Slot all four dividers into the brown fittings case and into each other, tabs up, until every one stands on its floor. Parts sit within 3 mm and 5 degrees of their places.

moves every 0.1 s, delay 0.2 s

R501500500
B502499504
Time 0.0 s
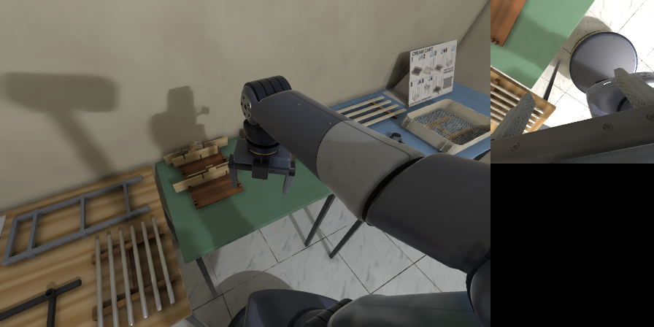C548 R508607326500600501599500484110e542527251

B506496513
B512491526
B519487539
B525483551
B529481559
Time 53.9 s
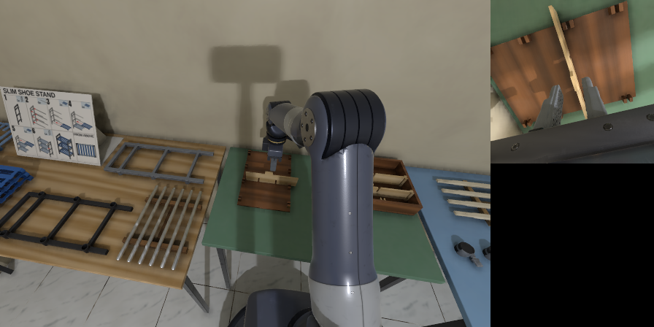C548 R526654385501600500484500401028e534551313

hold
hold
hold
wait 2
R502499499
hold
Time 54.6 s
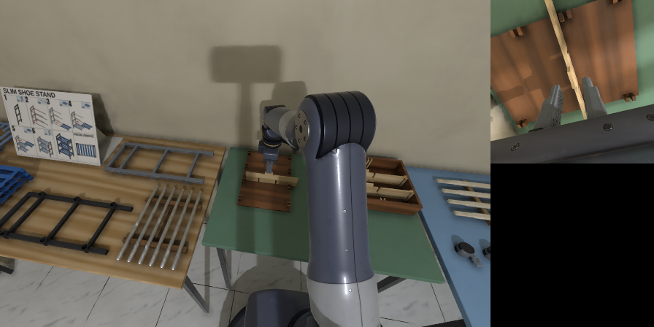C548 R523657385501600500484500401028e533553314

hold
hold
R500505499
R500512499
R500518499
R500521499
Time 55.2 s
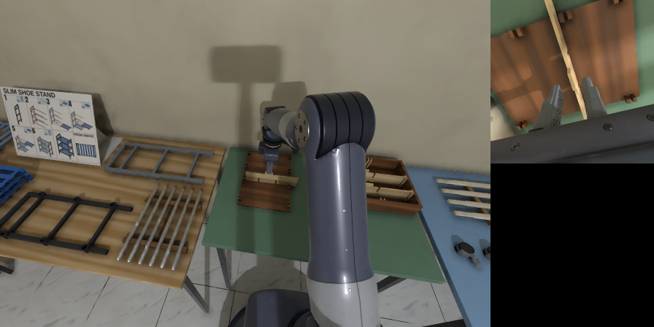C548 R524659385501600500484500401028e533553315

R501521499
R501517499
R501512499
R500508499
R500504499
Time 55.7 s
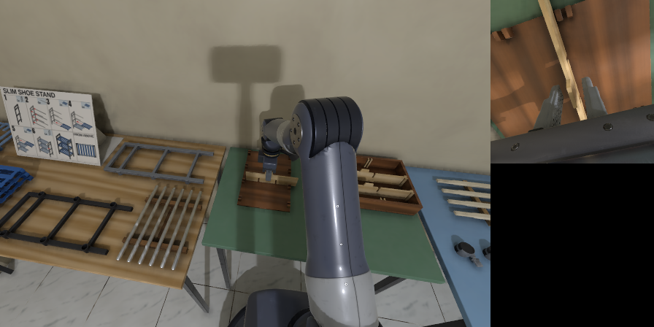C548 R524670385501600500484500401028e532558319

hold
R501499499
R501499499500500500472
hold
hold
hold
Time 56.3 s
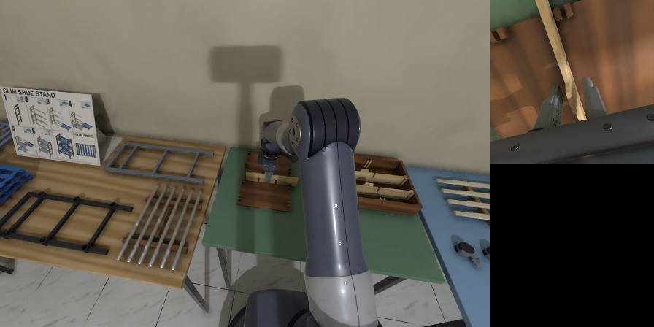C548 R524672385501600500484500401024e532559320

hold
hold
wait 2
R501490499
R501480499
R500469499
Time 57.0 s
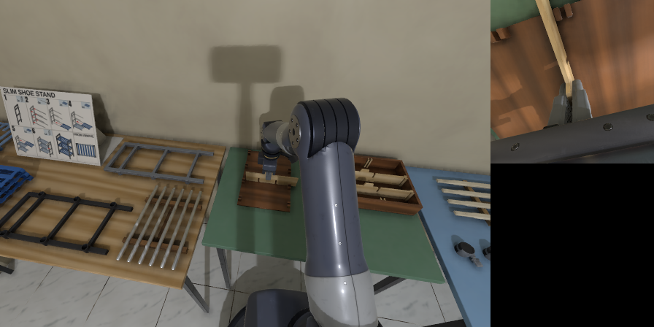C548 R524671385501600500484500401004e532559320

R501461499
R504456499500499500500
R509455498500497500500
R520465497499491500500
R532476497499486500500
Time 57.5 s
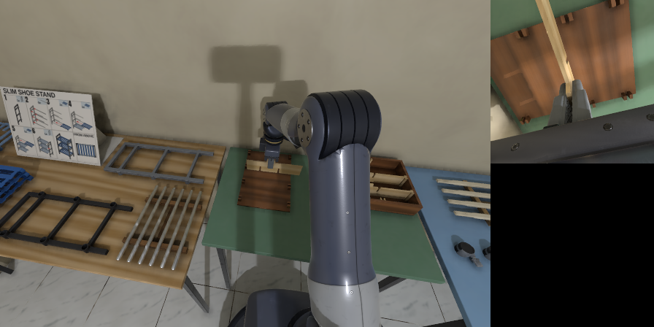C548 R525652385501600500485501401004e533551313

R539486497500484500500
R541492496500483500500
R542495496500482500500
R541498496500482500500
R542499496500482500500
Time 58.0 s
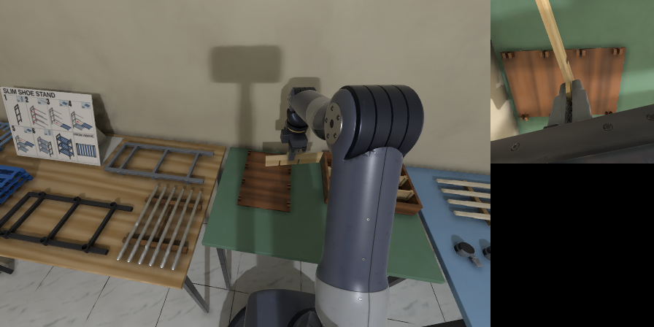C548 R543642384501600500513500401004e541546307

R543499497500482500500
R541499497500482500500
R542499496500482500500
R542499496500482500500
R541499496500482500500
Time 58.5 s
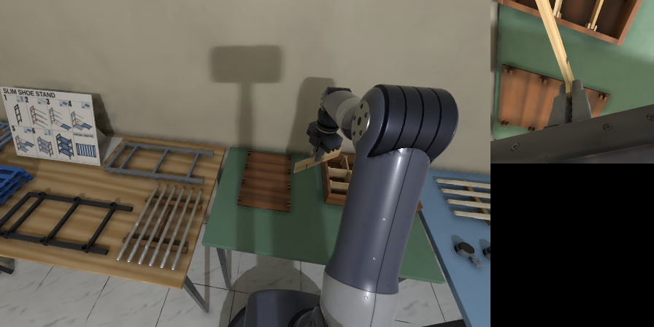C548 R566642382501600500546500411004e551546306

R542499496501482500500
R542500497501482500500
R542499497500482499500
R542500496500482499500
R542499496500482500500
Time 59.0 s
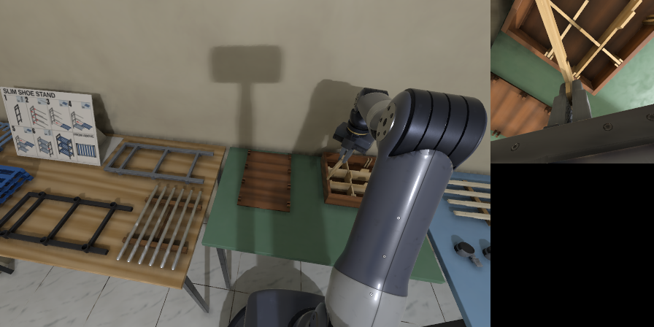C548 R589642380500600501573500432004e561548307

R541500497500482500500
R541503497501482500500
R541506496501482500500
R539510497500483499500
R536516497500484499500
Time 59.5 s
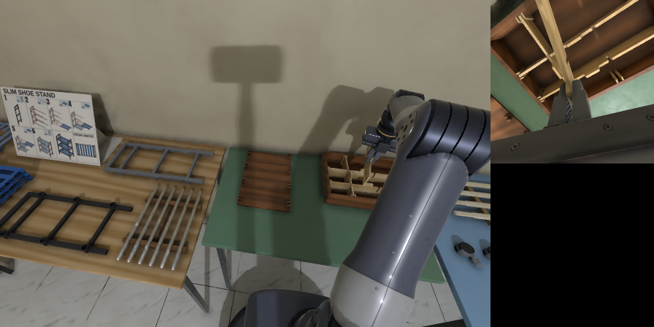C548 R613643378500600501592500461004e572554308

R527520497500488500500
R517521498501493500500
R508518499
R503513499500499500500
R500506499
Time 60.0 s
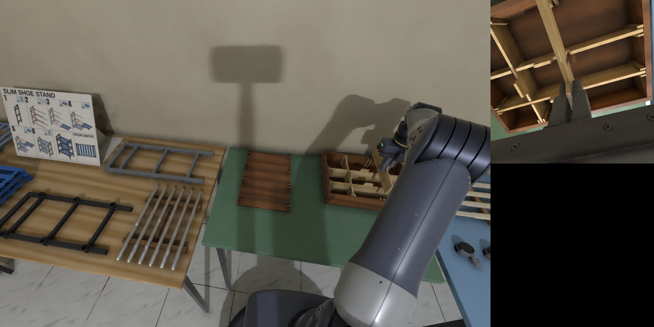C548 R628653377500600501598500483004e582562311

hold
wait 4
R499499499
hold
hold
hold
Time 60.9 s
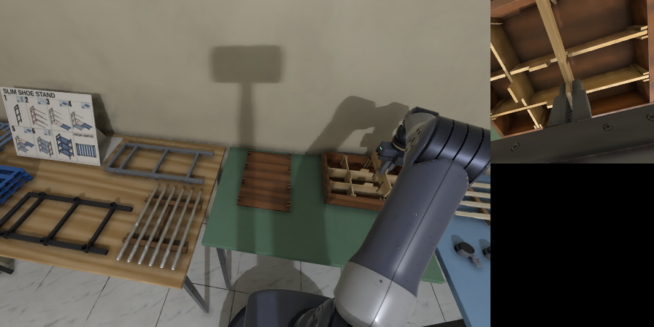C548 R628656377500600501599500483004e583564312

R499500500
R499502500
R499504500501500499500
R500505499
R500505499
R500505499
R499505499
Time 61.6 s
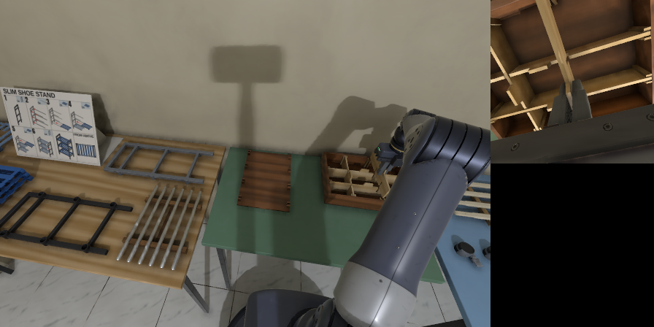C548 R628657377501600502599499483004e583564312

R499504499
R499504499
R499505499
R500505499
R500504499
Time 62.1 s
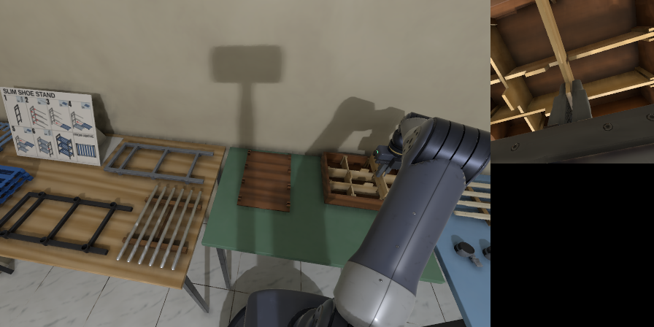C548 R628660377501600501599499483004e583565313

R500504499
R499504499
R499505499
R499505499
R499505499
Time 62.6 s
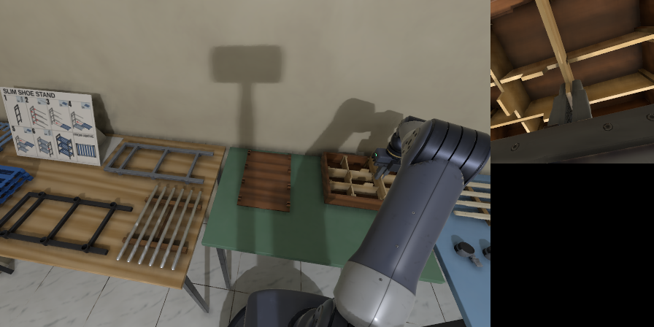C548 R628663377501600502599499483004e584567314

R500505500
R500505500
R499504499
R499504499
R499504499
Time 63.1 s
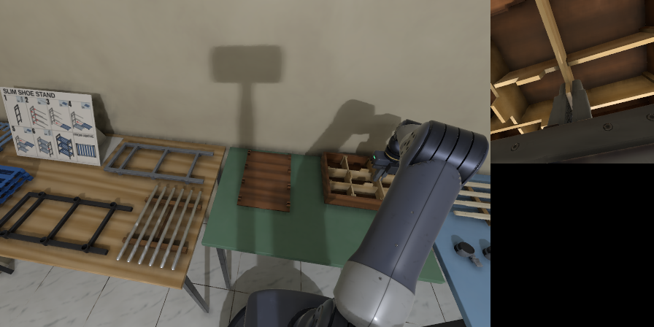C548 R628667377501600501599499483004e584568315

R499504499
R499505499
R499505499
R499505499
R499504499
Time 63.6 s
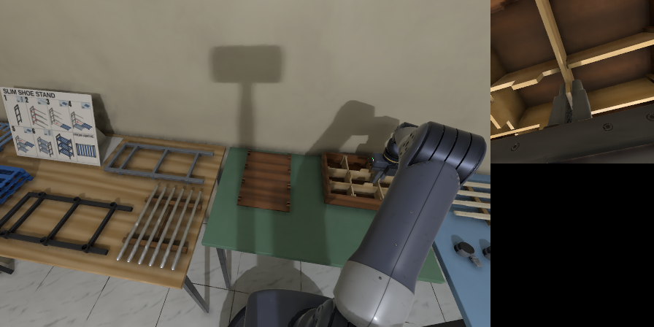C548 R628670377501600502599499483004e585569315

hold
hold
R500499499
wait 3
R499499499500500500511
hold
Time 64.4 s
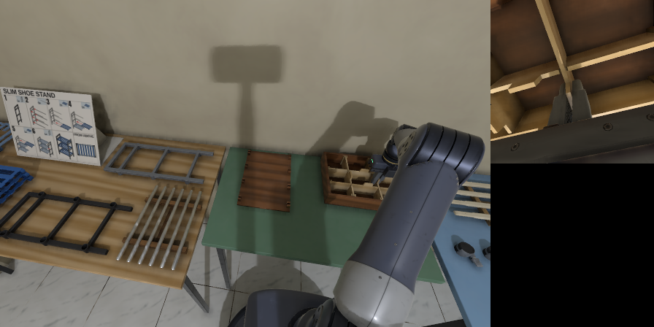C548 R628671377501600502599499483004e585570316

hold
hold
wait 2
R500489500500500500529
R500477500
R500464499
